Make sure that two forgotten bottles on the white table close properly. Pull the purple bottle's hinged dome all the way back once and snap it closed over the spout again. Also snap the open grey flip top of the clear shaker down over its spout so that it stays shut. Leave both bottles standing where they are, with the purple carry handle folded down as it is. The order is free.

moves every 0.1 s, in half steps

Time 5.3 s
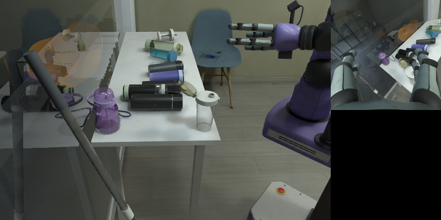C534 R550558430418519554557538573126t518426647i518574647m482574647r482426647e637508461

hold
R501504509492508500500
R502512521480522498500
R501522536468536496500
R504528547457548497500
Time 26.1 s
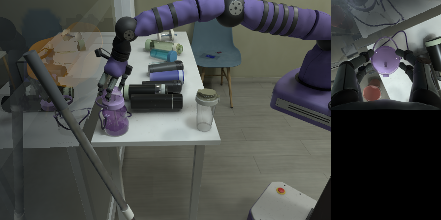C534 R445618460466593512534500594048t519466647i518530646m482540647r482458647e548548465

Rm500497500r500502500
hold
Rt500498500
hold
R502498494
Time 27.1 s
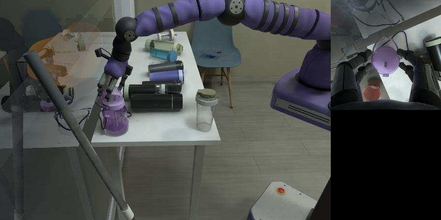C534 R445617459465593513534500594055t519461647i518533647m482540647r482458647e548546465

R495484503503500509500
R489476507504500514500
R485472508505500518500
R481474507507500523500
R484480505506500521500i500501500
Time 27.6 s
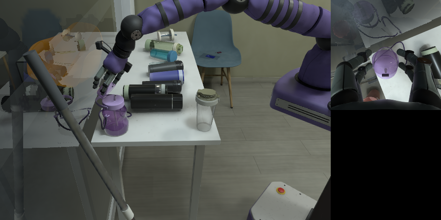C534 R441611461451585517534500594055t519461647i518533647m482539647r482458647e551537466

R493490502503500509500
R501496496
R501500498
R499500504
R500500506i500501500
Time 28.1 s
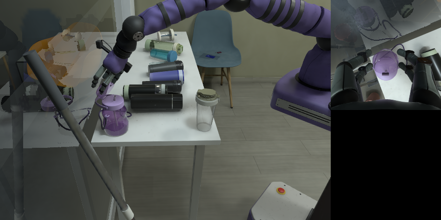C534 R441610461449584518534500594056t519461647i518533647m482539647r482459647e551536465

hold
hold
hold
Rt500497500i500508500m500503500r500500499
Rr500500499
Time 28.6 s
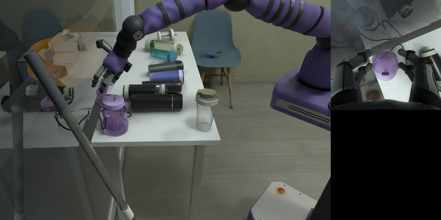C534 R440610462449584518534500594062t519460647i518537647m482540647r482458646e551535465

Rr500501500
Rr500500501
R502496492501500503500
R512486489503500509500
R519480485505500516500r500501500
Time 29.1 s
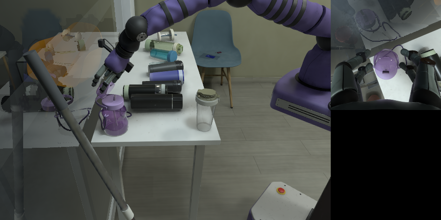C534 R442608461445581520534500594067t519459647i518542647m482541647r482458647e553532464

R528490484508500521500
R535508484508500521500
R529522488506500514500
R513532498504500508500
R492532504503500509500
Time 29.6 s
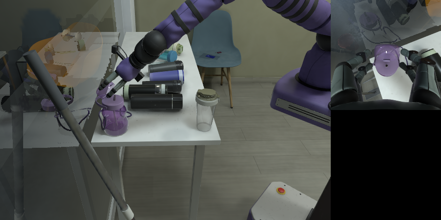C534 R447613458434571524534500594067t519458647i518542647m482541647r482458647e558522452

R477522507503500509500
R463504511
R457492516499500497500
R463492518497500495500
R471494514498500493500
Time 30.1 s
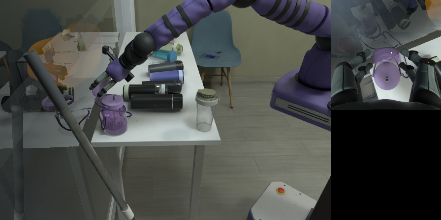C534 R437614462434571524534500594068t519458647i518542647m482541647r482458647e553531457

R475496505496500492500
R480500502496500492500
R482504509499500491500
R488504513498500493500
R495500509497500497500
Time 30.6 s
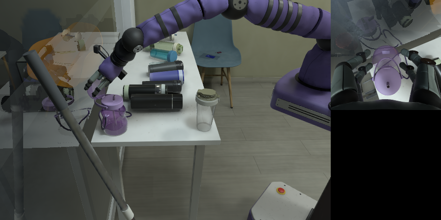C534 R433614463439576522534500594068t519458647i518542647m482542647r482458647e550541463

hold
hold
R501500498
hold
R501498496
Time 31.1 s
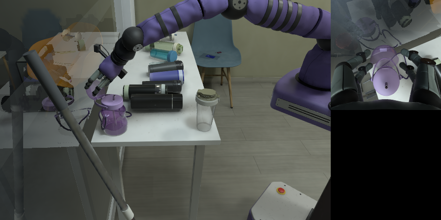C534 R433614464439576522534500594068t519458647i518542647m482542647r482458647e550541464

R500500494
R501498490
R500498492
hold
hold
hold
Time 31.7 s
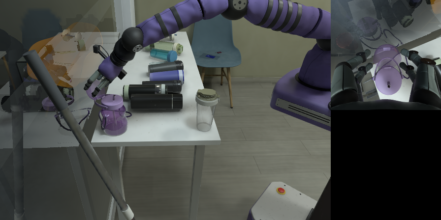C534 R433614462439576521534500594068t519458647i518542647m482542647r482458647e549541463

R501510503498496493500t500496500i500503500m500503500r500497500
R501520509497492489500i500504500m500504500r500496500
R497532510496494486500r500496500
R492534504495496488500
R496526501498498493500
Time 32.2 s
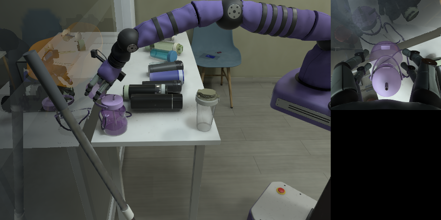C534 R433620463446582516529500596075t519455647i518545647m482545647r482455647e547552465

hold
hold
hold
hold
hold
R499500502
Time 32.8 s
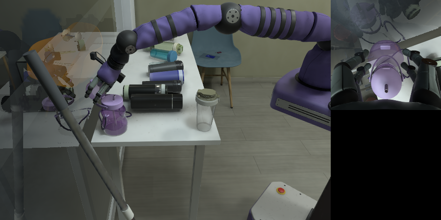C534 R432621463446583516529500596075t519455647i518546647m482545647r482454647e547553465

R499500504
R501500504
R501498503
hold
hold
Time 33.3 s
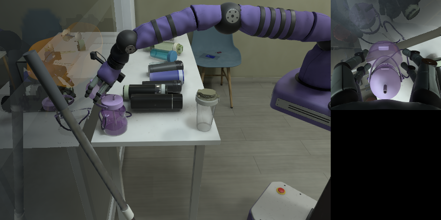C534 R432621464446583516529500596075t519455647i518546647m482545647r482454647e547553465

R499502497t499503500i500498500m500498500r500503500
R497504497t500504500i500495500m500495500r500505500
Rt500516498i500477497m500477497r500523497
R501496498t500502500i500497500m500498500r500502500
R506488495503500505500i500502500m500503500
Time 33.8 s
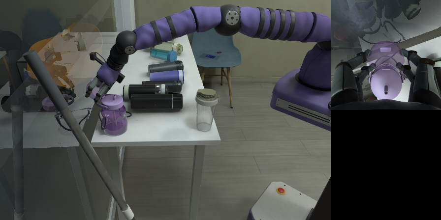C534 R432622464446583517529500596065t519460646i518540647m482535647r482465646e547555465

R514482494503500511500m500510501r500490501
R525480493501500509500t500499500m500504500r500496500
R532480493501500504500
R532484491501500504500
R537490489503500505500
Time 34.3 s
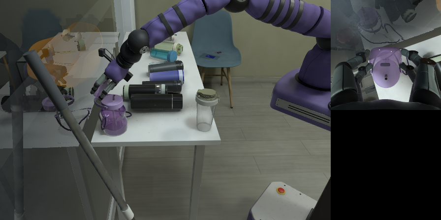C534 R439617461440578518529500596067t519458646i518541647m482541647r482459647e551536466

R540498487503500505500
R539506489502500507500
R537514491
R532518491t500501500
R523518493499502497500
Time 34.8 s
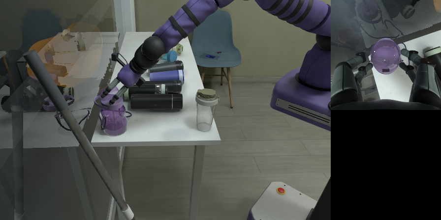C534 R449620459437576519529500596067t519458646i518542647m482541647r482459647e556526458

R518518495499502496500e502500488
R512516495499500496500e500502494
R508512496499500496500
R504506499
hold
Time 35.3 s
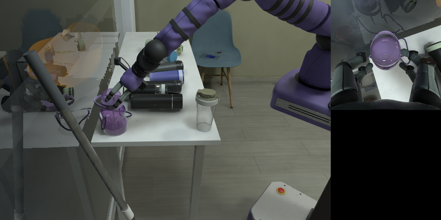C534 R451623458440578519530500595067t519459647i518542647m482541647r482459647e556526457

hold
hold
R499496502t500497500i500502500m500503500r500497500
R495492503t500493500i500506500m500506500r500494500
R491490503499500502500
R486490504501500503500
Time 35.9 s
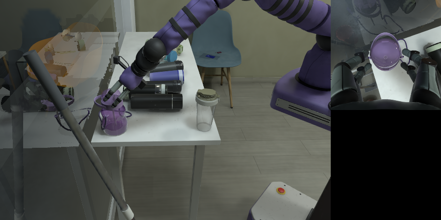C534 R450622458440578519530500595075t519454647i518545647m482545647r482455647e556526458

R482490505501500504500t500499500
R481494507501500504500
R486496506
hold
hold
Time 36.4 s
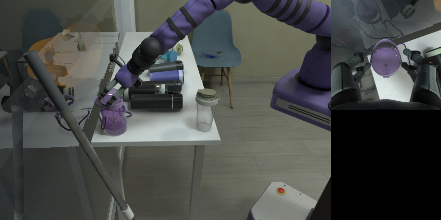C534 R446621459438576519530500595079t519452647i518547647m482547647r482453647e555528459

hold
Rt500506500i500495500m500495500r500505500
Rt500512500i500489500m500489500r500511500
Rt500512500i500488500m500488500r500512500
Rt500512500i500488500m500488500r500512500
Rt500512500i500488500m500501500r500499500
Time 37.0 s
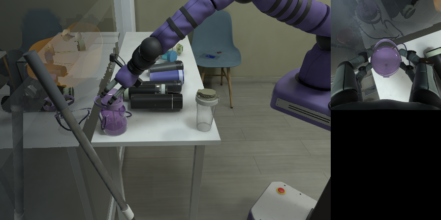C534 R446620459438576519530500595054t519466647i518536647m482540647r482459647e555528459

Rt500508500i500492500m500499500r500501500
Rt500501499i500496499m500492499r500508499
Rt500505498i500490497m500483497r500517497
Rt500510496i500483494m500476495r500524495
Rt500510497i500485496r500523496
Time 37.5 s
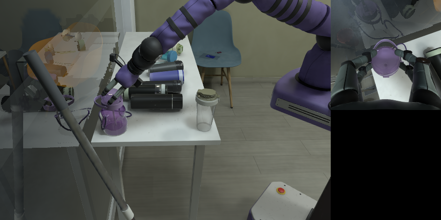C534 R446620459438576519530500595037t519474645i518527646m482539646r482460647e555528459

Rm500478496
Ri500486496
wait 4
R501502498
hold
hold
R493500502
R486498504500502500500
R481500509500504500500
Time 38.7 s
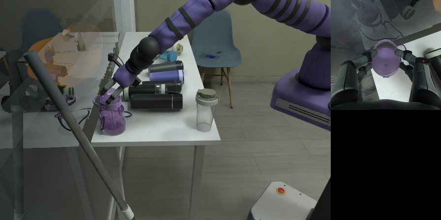C534 R444620460438576520531500595037t519474645i518527646m482539646r482459647e554529459

R477500507500504500500
R479500508500504500500
R485500508500504500500t499506499
R492502506
R496504501
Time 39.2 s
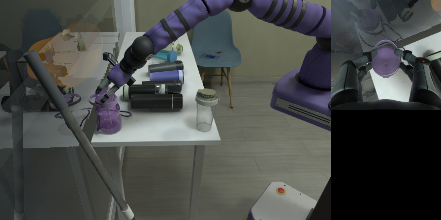C534 R440620462438576522534500594037t519474645i518527646m482539646r482459647e552535461

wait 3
Rt500503499i500493498m500489499r500512499
Rt499500500i500499500m500499500r500501500
Rt500499500i500501500m500501500r500499500
Rt500498500i500502500m500501500r500499500
Rt500497500i500503500m500502500r500498500
Rt500496500i500504500m500502500r500498500
Rt500485501i500514501m500509500r500491500
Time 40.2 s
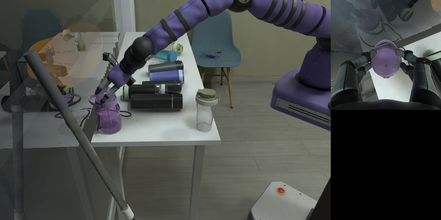C534 R440621462438576522534500594042t519472645i518530646m482542646r482456647e552535461

Rt500476501i500522500m500514500r500487500
Rt500475500i500523500m500517500r500484500
R500498500t500481500i500519500m500517500r500483500
Ri500512500
Rm500504500r500495500
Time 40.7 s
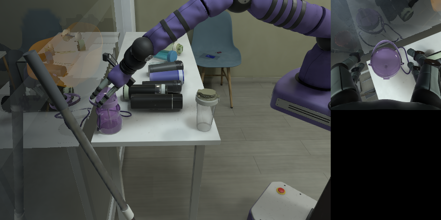C534 R440621462438576522534500594101t519441646i518558646m482564647r482435647e551535461

Rm500499499r500501499
Rm500497500r500503500
R503490499m500496500r500504500
R509474497500498500500r500504500
R521454492m500498500
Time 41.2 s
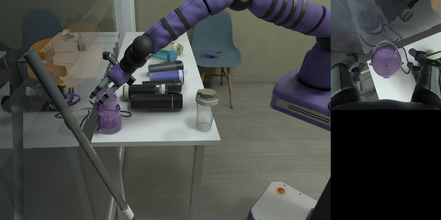C534 R441618461438576522533500594105t519440646i518560646m482561647r482438647e552533461

R533436487501500503500
R550428482503500505500e547416471
R564428478502500507500
R568438477502500507500
R565452479503500505500
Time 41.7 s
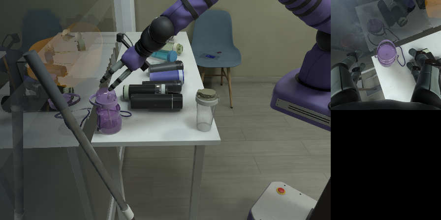C534 R453602457435572522532500595105t519440646i518560646m482560647r482440647e566511454

R548470486
R523486493
R504498499500502500500
R498502499
hold
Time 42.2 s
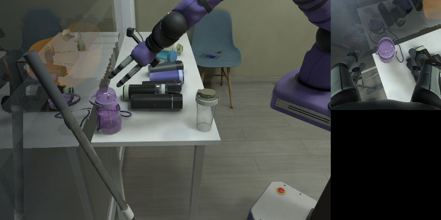C534 R461596454433571523533500594105t519440646i518560646m482560647r482440647e571505450

hold
hold
hold
hold
hold
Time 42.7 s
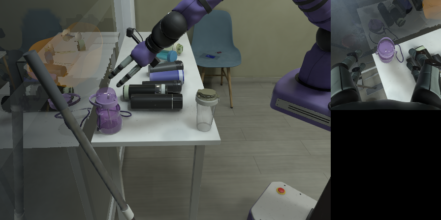C534 R461596454433571523533500594105t519440646i518560646m482560647r482440647e571505450

hold
hold
hold
hold
hold
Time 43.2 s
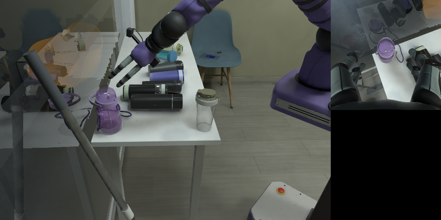C534 R461596454433571523533500594105t519440646i518560646m482560647r482440647e571505450

done
